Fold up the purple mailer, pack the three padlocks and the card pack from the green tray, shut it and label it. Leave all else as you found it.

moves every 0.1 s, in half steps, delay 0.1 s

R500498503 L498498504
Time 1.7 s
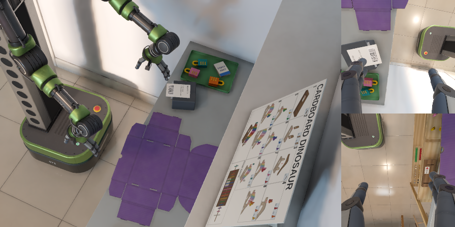C559 R418898450500600500594500466126t500425646i512574647m488574647e375814501 L492877538500600500406500534126t500575645i512426647m488426647e444792583

Rt500498499i500503499m500503499
Rt500490495i500510495m500510495
Rt500480488i500520489m500520489
Rt500476484i500524485m500524485
Rt500482486i500519486m500519486
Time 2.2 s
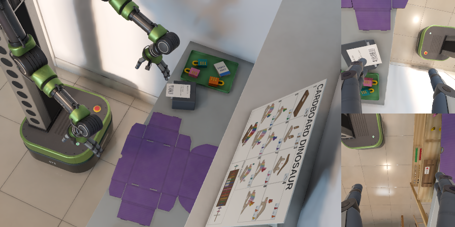C559 R418898451500600500594500466126t500411638i512588640m488588640e375814501 L492877538500600500406500534126t500575645i512426647m488426647e444792583

hold
hold
hold
hold
B501497500
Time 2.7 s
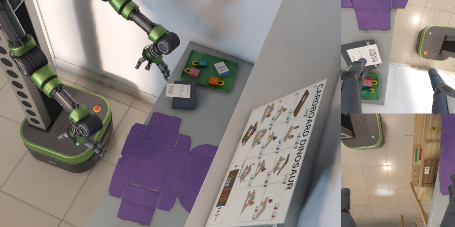C559 R418898451500600500594500466126t500399628i512601629m488601629e375814501 L492877538500600500406500534126t500575645i512426647m488426647e444792583

B502490499
B503479497
L497498495 B505469495
B507460494
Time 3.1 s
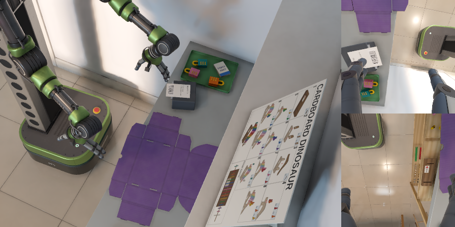C559 R416898445500600499594500465126t500399628i512601629m488601629e373814493 L491877533500600500406500535126t500575645i512426647m488426647e443792574

B509453493
R497502495 B510447493
B510444492
B510442492
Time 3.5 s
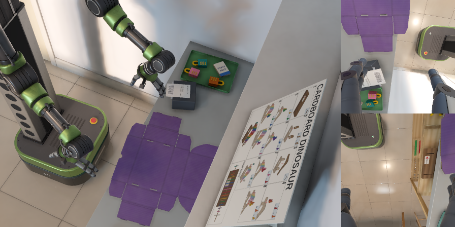C559 R411898425500600500593500463126t500399628i512601629m488601629e369814476 L486877510500600500407500537126t500575645i512426647m488426647e440792556

B510443492
B509445492
B508449492
B508454493
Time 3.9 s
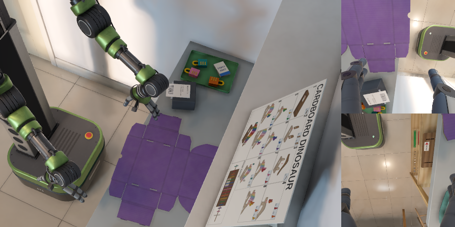C559 R401898395500600500592500461126t500399628i512601629m488601629e360814446 L479877479500600500408500539126t500575645i512426647m488426647e433792523

B507461495
B505470496
B504480497
B502491499
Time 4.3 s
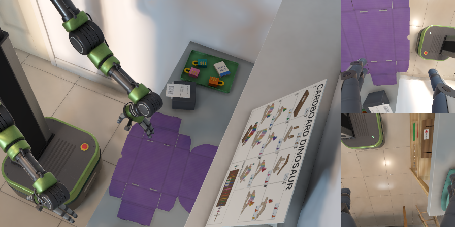C559 R395899379500600501591500459126t500399628i512601629m488601629e355814432 L475878461500600501409500541126t500575645i512426647m488426647e430792509

hold
hold
hold
hold
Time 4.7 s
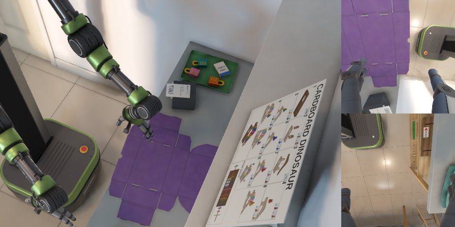C559 R395898379500600500591500460126t500399628i512601629m488601629e355814432 L475877461500600500409500540126t500575645i512426647m488426647e430792509

hold
hold
hold
hold
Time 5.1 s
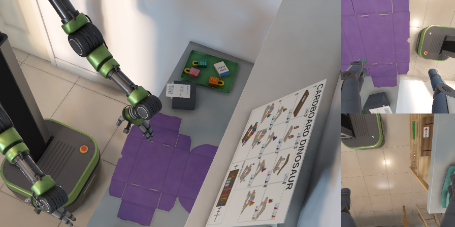C559 R395898378500600500591500459126t500399628i512601629m488601629e356814431 L474877460500600500409500541126t500575645i512426647m488426647e430792508

hold
R543488494493510487500t500507504i500493504m500493504 L539490496487476485500t500494500i500506500m500506500
R585480481487520475500t500513509i500487508m500487508 L578480486475450471500t500488500i500512500m500512500
R617468475483526466500t500513509i500487508m500487508 L604466484466432463500t500488500i500511500m500511500
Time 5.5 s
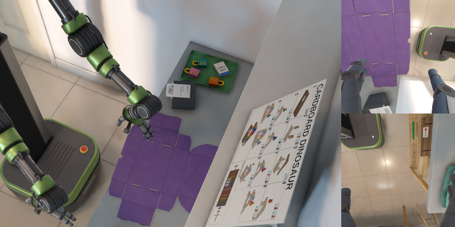C559 R399898377504600498590496457126t500403631i512597632m488597632e357814430 L478877460505600496406506533124t500571646i512430647m488430647e430794511

R622462479484528464500t500512509i500488508m500488508 L609456491463426465500t500489500i500511500m500511500
R623456483486530463500t500512508i500488508m500488508 L606442500461424469500t500489500i500511500m500511500
R619452488490532463500t500512507i500489507m500489507 L600430509459422473500t500498500i500502500m500502500
R617446492493534463500t500513505i500489506m500489506 L593418520456422477500t500486501i500510501m500510501
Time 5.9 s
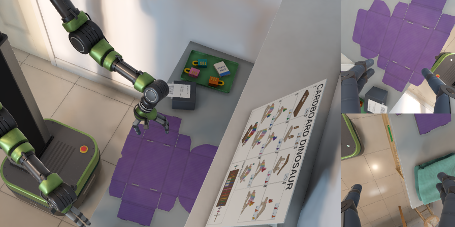C559 R422891373524596486577473443126t500419642i512582642m488582642e361812429 L499868457530594483405528484095t500557646i512445647m488445647e428800521

R615442496497534465500t500512503i500489504m500489504 L586410527454424481500t500496500i500504500m500504500
R615438499502534464500t500512501i500489502m500489502 L578402533450426484500
R611436504504534465500t500512500i500488501m500488501 L570396539447428488500t500495499i500505499m500505499
R607432509509536464500t500511500i500488500m500488500 L560388546444430491500t500482499i500513500m500513500
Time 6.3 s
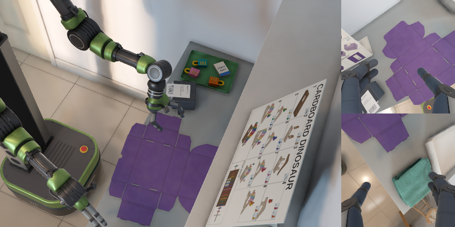C559 R441882372538590478559458430120t500433646i512570647m488570647e365811427 L513854461548585477424527441085t500551646i512449647m488449647e424804527

R607428515512536465500t500511500i500489500m500489500 L550380553442432495500t500502500i500499500m500499500
R602424518516534467500t500504500i500489500m500489500 L540374560437436498500t500508500
R600422522518534467500t500503500i500496500m500496500 L530378559438444500500
R596420527522534469500t500503500i500496500m500496500 L516414543457462499500
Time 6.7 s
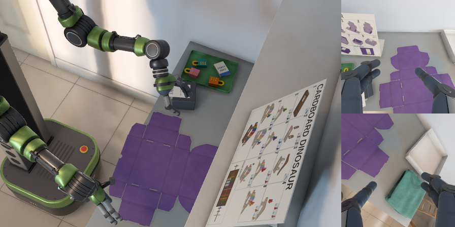C559 R464868374552581473529454416092t500445646i512554647m488554647e371808426 L524830471562573472462496407082t500550646i512451647m488451647e418810537

R592418532525532470500t500506500i500496500m500496500 L505458521479482498500
R587416536529530472500t500502500i500498500m500498500
R585414540532528472500t500506500i500495500m500495500 L500498500
R581410545536528474500t500499500i500500499m500500499
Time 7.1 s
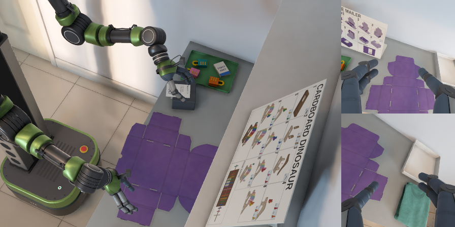C559 R479855379559576474506464407085t500449646i512551647m488551647e375806426 L526822475566568469474483405085t500552646i512450647m488450647e416811539

R577410548537526476500i500501500m500501500
R571408555541524478500
R569406559544522479500
R565404564546520479500
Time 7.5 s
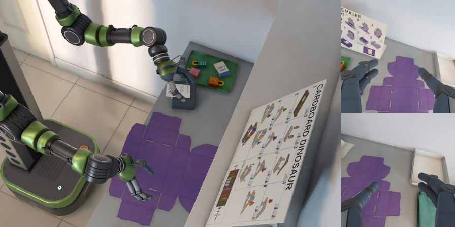C559 R494839387566572480485487402085t500449646i512551647m488551647e380804425 L526822474566568469474483405085t500552646i512449647m488449647e416811539

R559408561546516482500
R537436545531510488500
R515466521515504494500
hold
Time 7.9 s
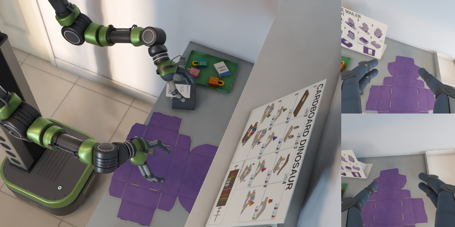C559 R505823398572569491474515404086t500448646i512551647m488551647e384802426 L526822474566568469474483405085t500552646i512449647m488449647e416811539

hold
R497500500
hold
hold
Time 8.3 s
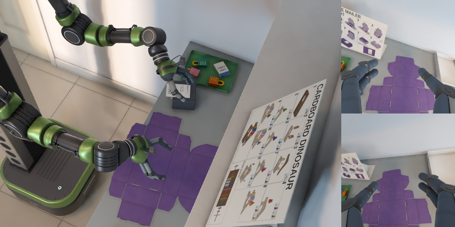C559 R505822398573568493474517405086t500448646i512551647m488551647e384802426 L526822474566568469474483405085t500552646i512449647m488449647e416811539

L497498502
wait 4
R498502501 L497502500
R498508501e503508498 L497508500e503510498
R497518502e503518498 L497518500e503520498
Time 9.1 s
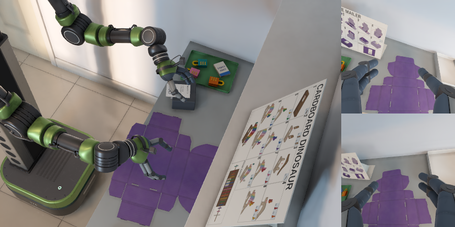C559 R505823398573568493474517405086t500448646i512551647m488551647e384802426 L526822474566568469474483405085t500552646i512449647m488449647e416811539

R497528502e503530498 L497528502e504530499
R498536501e503536498 L498534501e504536499
R498544501e503542498 L498544501e504544499
R498550501e503546498 L498552501e502548499
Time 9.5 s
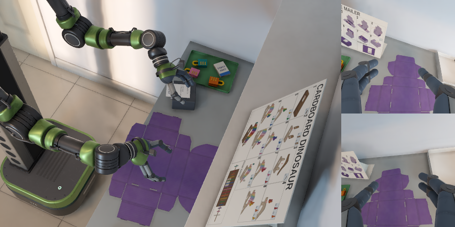C559 R505827398573568493474517405086t500448646i512551647m488551647e384806426 L526827474566568469474483405085t500552646i512449647m488449647e416816539

R498558501e502548499 L498560501e500550500
R498556501e502548499 L497558502e500550500
R497552502e502548499 L497552502e502548499
R497546502e503546498 L498546501e503548498
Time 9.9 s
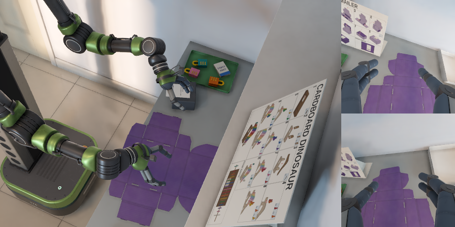C559 R505838398573568492474517405086t500448646i512551647m488551647e384815426 L526837474566568469474483405085t500552646i512449647m488449647e415825539

R497546502e503546498 L498544501e504548499
R498548501e503546498 L498546501e503548498
R497548500e503546498 L498550501e503548498
R497546500e503546498 L498548501e503548498
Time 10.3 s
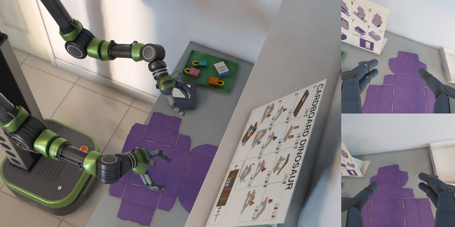C559 R505847398573568493474517405086t500448646i512551647m488551647e384824426 L526846474566568469474483405085t500552646i512449647m488449647e415834539

R498548501e503548498 L497548500e503548498
R498548501e503548498 L497546500e503548498
R498550501e503548498 L497548500e502548499
R498546501e503548498 L498548501e503548498
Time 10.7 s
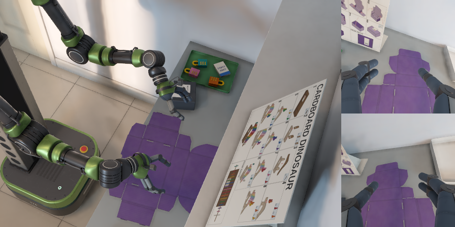C559 R505856398573568493474517405086t500448646i512551647m488551647e384833426 L526855474566568469474483405085t500552646i512449647m488449647e415843539

R498546501e503548498 L498548501e504548499
R497548502e503548498 L497548502e503550500
R497548502e502548499 L498548501e502548499
R497546502e502546499 L498546501e503548498
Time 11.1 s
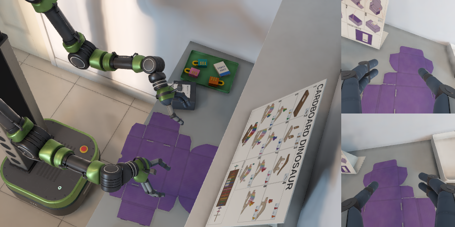C559 R505866398573568493474517405086t500448646i512551647m488551647e384845426 L526866474566568469474483405085t500552646i512449647m488449647e415854539

R498546501e503546498 L498548501e503548498
R498546501e503546498 L498546501e503548498
R497548500e503546498 L498548501e502548499
R497546500e503546498 L498546501e503548498
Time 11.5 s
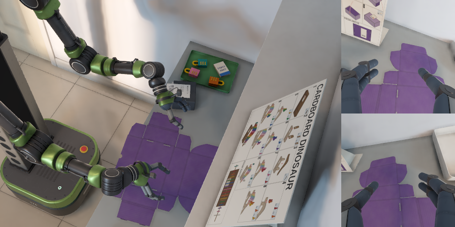C559 R505874398573568493474517405086t500448646i512551647m488551647e384851426 L526874474566568469474483405085t500552646i512449647m488449647e415861539

R498548501e503548498 L498546501e502548499
R498548501e503548498 L498546501e502550499
R498548501e503548498 L498550501e502550499
R498550501e503548498 L498550501e502550499
